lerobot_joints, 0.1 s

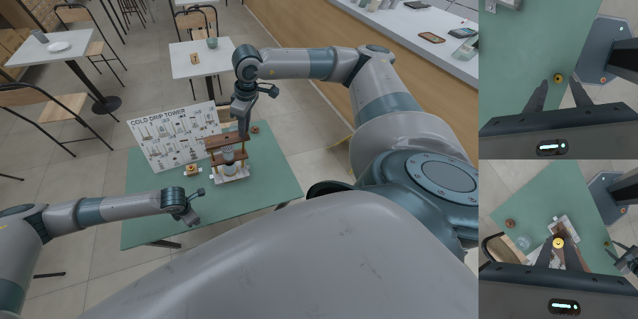R joints 78 51 -79 126 -96 95 -144, 489 -238 320, 0 0 -100, -62 78 0, 27. L joints 57 28 -108 123 47 -81 30, 344 86 52, 0 0 -100, -96 -28 0, 54. Torso joints 794. Base. Camera 116 -31 804, 46 -23 -85, -44 -90 0
{"right_j1.pos": 77.8, "right_j2.pos": 50.8, "right_j3.pos": -79.5, "right_j4.pos": 125.8, "right_j5.pos": -95.9, "right_j6.pos": 95.2, "right_j7.pos": -144.5, "right_grip.pos": 21, "left_j1.pos": 57.5, "left_j2.pos": 27.7, "left_j3.pos": -108.4, "left_j4.pos": 122.8, "left_j5.pos": 47.1, "left_j6.pos": -80.5, "left_j7.pos": 30.0, "left_grip.pos": 42, "t1.pos": 793.8, "forward.pos": 0.0, "left.pos": 0.0, "turn_left.pos": 0.0}

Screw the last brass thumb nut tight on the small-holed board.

{"right_j1.pos": 76.9, "right_j2.pos": 50.7, "right_j3.pos": -78.5, "right_j4.pos": 125.7, "right_j5.pos": -96.3, "right_j6.pos": 95.8, "right_j7.pos": -107.6, "right_grip.pos": 9, "left_j1.pos": 57.4, "left_j2.pos": 27.7, "left_j3.pos": -108.4, "left_j4.pos": 122.6, "left_j5.pos": 47.0, "left_j6.pos": -80.4, "left_j7.pos": 30.0, "left_grip.pos": 42, "t1.pos": 795.2, "forward.pos": 0.0, "left.pos": -0.1, "turn_left.pos": 0.0}
